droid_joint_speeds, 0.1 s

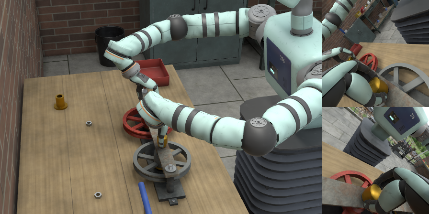R joints 86 38 -65 63 164 -128 -58, 516 -109 119, 0 0 -100, -87 50 0, 24, tips 12 20 104, 18 58 106, 4 57 105. L joints 82 53 -67 84 145 -85 -42, 515 112 116, 0 0 -100, 31 95 0, 24, tips 13 -21 104, 18 -58 105, 3 -57 105. Torso joints 217. Base. Camera 760 1247 970, -18 -83 -53, -98 21 0

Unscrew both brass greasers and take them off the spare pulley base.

[0.00, 0.00, 0.00, 0.00, 0.00, 0.00, 0.00, 0.88, 0.004, 0.013, -0.005, 0.000, 0.000, 0.000, 0.000, 0.000, 0.000, -0.04, 0.17, -0.02, 0.29, -0.35, 0.50, 0.43, 0.90, 0.000, 0.000, 0.000, 0.000, 0.000, 0.000, 0.000, 0.000, 0.000, 0.000, 0.000, 0.000, 0.00]
